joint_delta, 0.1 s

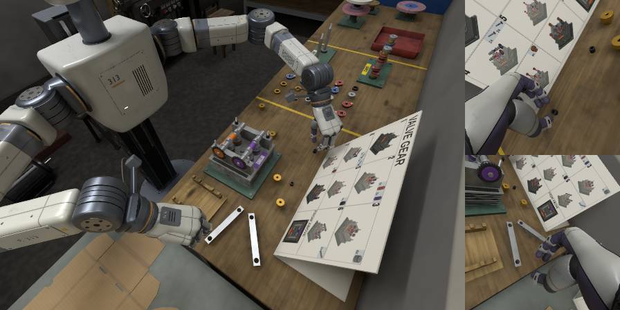R joints 92 60 -84 106 89 -61 7, 559 -214 136, 0 -1 -100, 76 65 -1, 24, tips 15 28 124, 23 66 125, 6 67 125, -10 40 66, -21 39 60. L joints 88 50 -94 78 92 -48 -2, 676 274 48, 0 0 -100, -87 50 0, 19, tips 15 -30 124, 24 -64 125, 6 -64 125, -10 -40 66, -21 -39 59. Torso joints 628. Camera 766 -271 657, -40 44 -80, 80 60 -6

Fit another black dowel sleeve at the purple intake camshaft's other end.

R500500500500500500500501t500500500i500500500m500500500r500500500l500499500 L487497499497494512500501t500500500i500500500m500500500r500500500l500500499
